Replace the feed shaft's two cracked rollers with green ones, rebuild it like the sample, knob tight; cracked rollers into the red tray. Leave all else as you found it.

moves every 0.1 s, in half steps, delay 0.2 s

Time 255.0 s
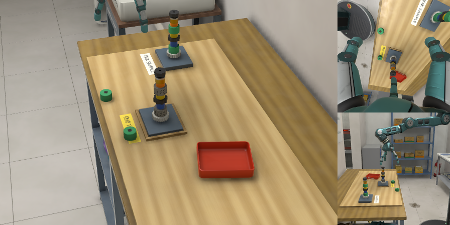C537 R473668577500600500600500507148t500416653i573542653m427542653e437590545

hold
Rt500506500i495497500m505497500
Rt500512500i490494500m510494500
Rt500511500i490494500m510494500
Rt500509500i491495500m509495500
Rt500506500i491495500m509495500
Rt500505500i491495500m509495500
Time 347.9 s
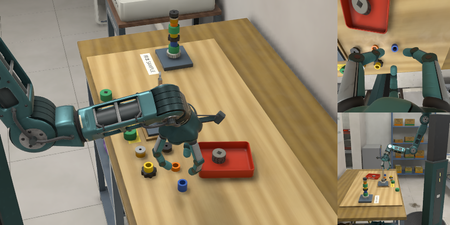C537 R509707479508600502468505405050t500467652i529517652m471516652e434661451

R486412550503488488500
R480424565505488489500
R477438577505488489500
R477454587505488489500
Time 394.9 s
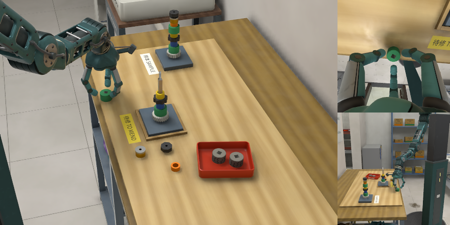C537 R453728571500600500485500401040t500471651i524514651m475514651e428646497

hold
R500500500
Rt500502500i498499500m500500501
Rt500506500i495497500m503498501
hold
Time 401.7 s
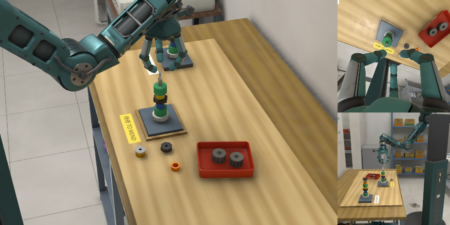C537 R498680531501600501516501401034t500473651i521512651m478512651e450647477

R522520400498512500500t500501500i498499500m502499500
R520536408500512500500t500499501i502501501m498501501
R518552416500510500500
R517570430498508500500
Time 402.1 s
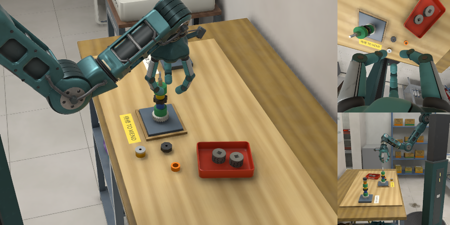C537 R502685509500600501506501400034t500473652i521512652m478512652e448652466

R513584446498506500500
R508596465
R505600481500502500500
R502594492
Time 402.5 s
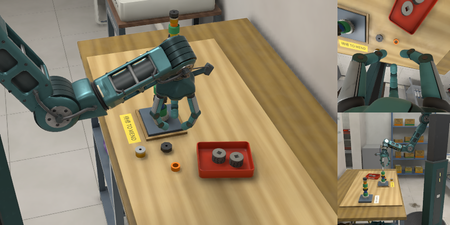C537 R505703497500600500502500400036t500473653i522513652m477513652e443656459

R499584498
R498562500
R500538500
R500516500
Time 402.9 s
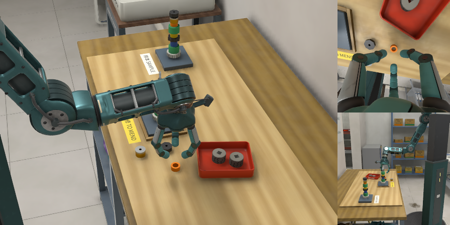C537 R505721496499600500501500400036t500473653i523513652m477513652e443656458

hold
hold
hold
R500508502t500502500i499500500m501499500
R500516502t500504499i496498499m504498499
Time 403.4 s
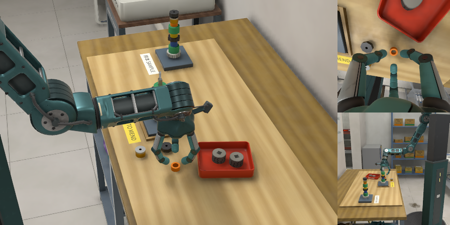C537 R505723496500600500501500400036t500473653i523513652m477513652e443656458

R500524500t500502500i499500500m501499500
R502530500t500503499i497498499m503498499
R502528500t500499501i501501501m499500501
R500520500
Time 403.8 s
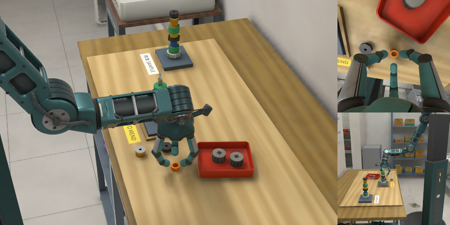C537 R505727496500600500501500400031t500476652i521512652m479512652e444655459

hold
hold
Rt500504500i497498500m503498500
Rt500506500i495497500m505497500
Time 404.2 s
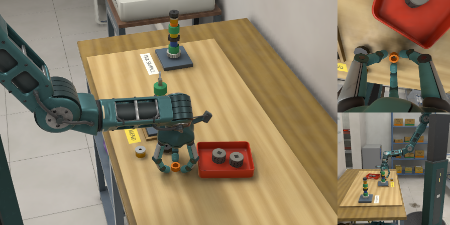C537 R505731496500600500501500400033t500475653i521512653m479512653e445655459

Rt500506500
Rt500506500i495497500m505497500
Rt500506500i495497500m505497500
Rt500502499i497498499m503499499
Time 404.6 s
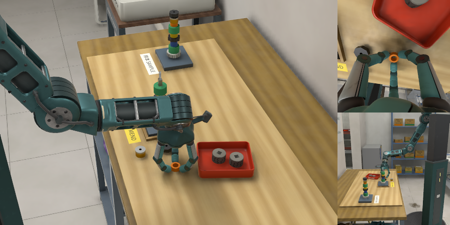C537 R505731496500600500501500400022t500481653i517510653m483510653e445655459

Rt500504498i495497497m505497497
R500502500t500507496i492495495m508495495
Rt500507497
hold
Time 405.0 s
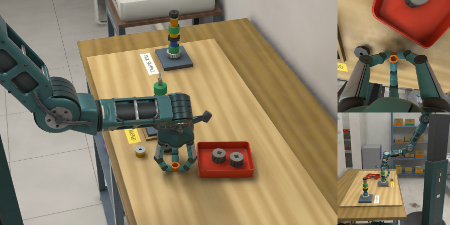C537 R505731496500600500501500400019t500482653i516509653m484509653e445655459

Rm507496497
hold
hold
R500488500
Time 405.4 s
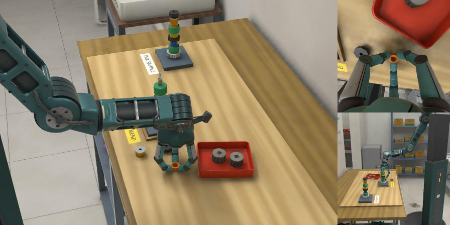C537 R505731496500600500501500400018t500483653i515509652m484509652e445655459

R500472500
R498448500
R500424502
R498410510
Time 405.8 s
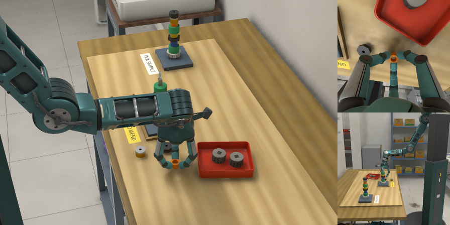C537 R505725496500600500501500400018t500483653i515509652m484509652e443656458

R496404516
R493404527
R491408539
R487416553
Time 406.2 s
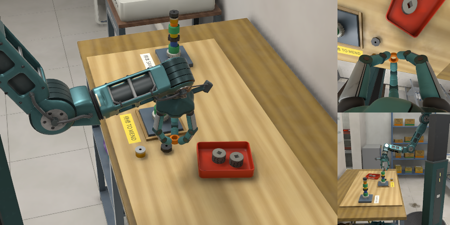C537 R504704499501600500501500400018t500483653i515509652m484509652e443656460

R487424565
R484438576
R481450586
R480466594
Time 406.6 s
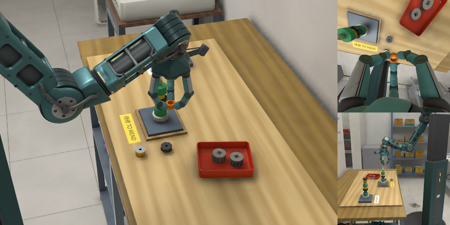C537 R501687513500600500501500400018t500483653i515509652m484509652e446653467

R479478596
R479488589
R481494580
R486498556
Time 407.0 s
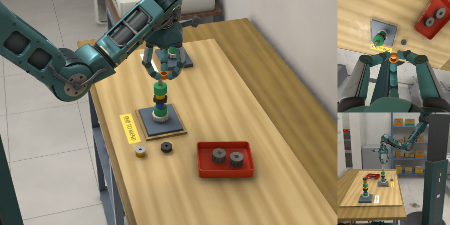C537 R497682534500600500501500400018t500483653i515509652m484509652e448647478

R492500535
R496500516
hold
R500500498
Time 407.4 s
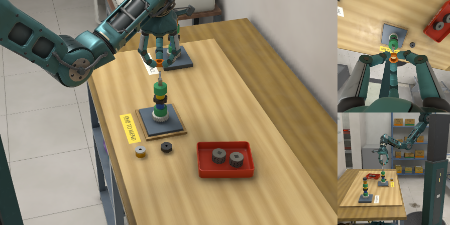C537 R495682543500600500501500400018t500483653i515509652m484509652e448645484

hold
hold
hold
R500512498
R500522498
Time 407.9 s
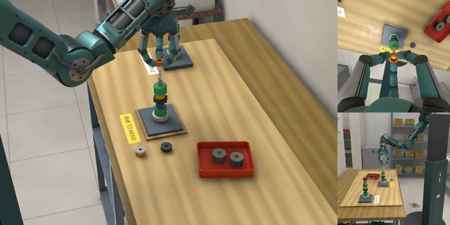C537 R495682543500600500501500400018t500483653i515509652m484509652e448645483

R500528500i494496497m507495496
R502530500
R500532500
R500532500
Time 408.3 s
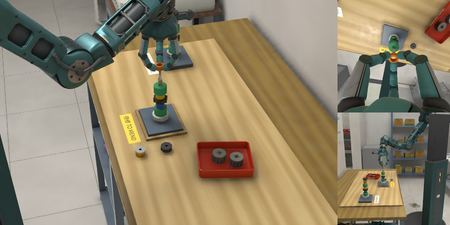C537 R495686543500600500501500400018t500483653i515509652m485509652e447646482

R500532500
R500532500
R500528498
R500522498
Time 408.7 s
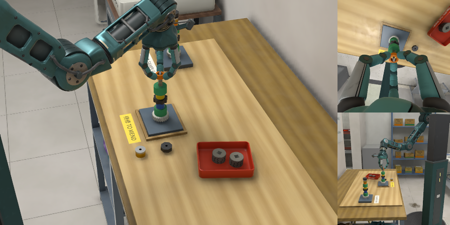C537 R495694543500600500501500400018t500483653i515509652m485509652e447647482

R500514500
R500508500t500505498i495497498m505497498
Rt500502499i498499499m502499499
R498500500500502500500t500499500i501500500m499500500
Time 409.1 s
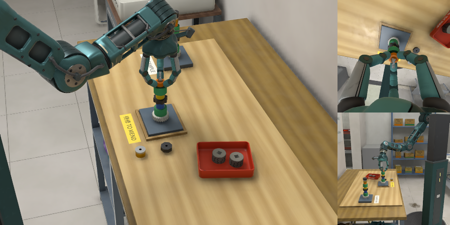C537 R495698543500600500501500400018t500483653i515509652m485509652e446647481

Rt500499500i501501500
Rt500498500i502501500m499501500
Rt500497500i502501500m498501500
Rt500494500i505503500m495503500
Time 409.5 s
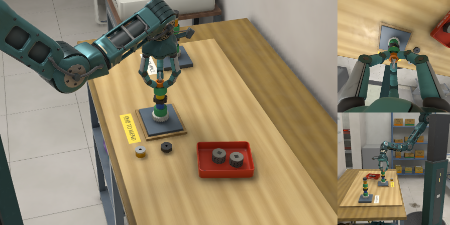C537 R495698543500600500500500400022t500481653i517510653m483510652e446647481

Rt500494500i507504500m495503500
hold
Ri502501500
R500494500
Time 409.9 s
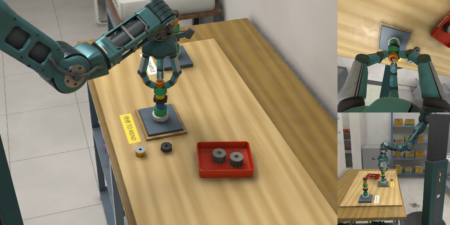C537 R495698543500600500500500400034t500475653i523513652m478512652e446647481

R500480500
R500458500
R500432500
R498426493t500498500i502501500m498501500
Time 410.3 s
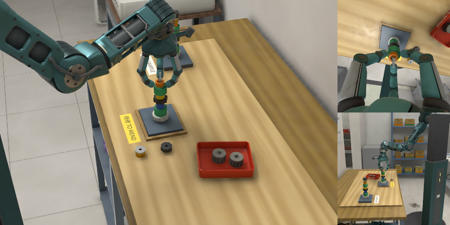C537 R495694543500600500500500400035t500474653i523513652m478513653e446647481

R493440478
R484464455
R472490428498502501500
R466514412498504500500
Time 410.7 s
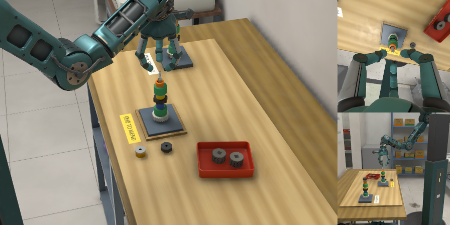C537 R493681538500600500500500400039t500472653i524514652m476514653e446648480

R463534405500504500500
R466552412500504502500
R472572428
R480590446
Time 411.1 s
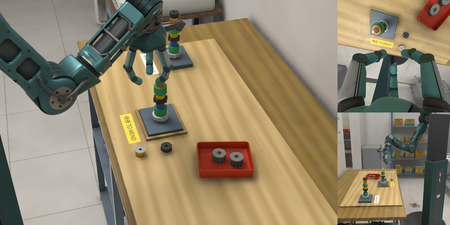C537 R486686520500600501498501400039t500472653i525514652m476514653e435658466

R488602466500502500500
R492606482
R496602491
R499584496
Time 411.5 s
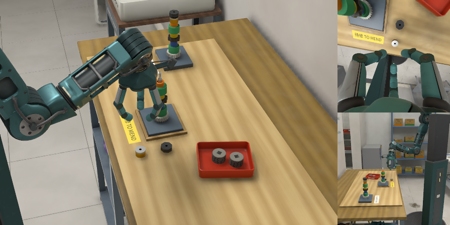C537 R482706510500600500496500400039t500472653i525514652m476514653e426662458

R500556500
R500532500
R500512500
hold
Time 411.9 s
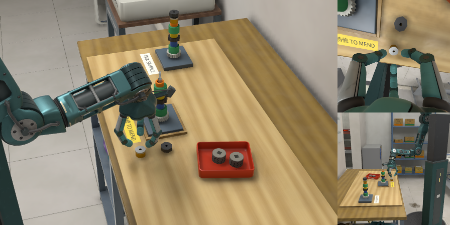C537 R482722509500600500496500400039t500472653i525514652m476514653e425662457

hold
R500500500
Rt500501500i498499500m501499500
R500508500
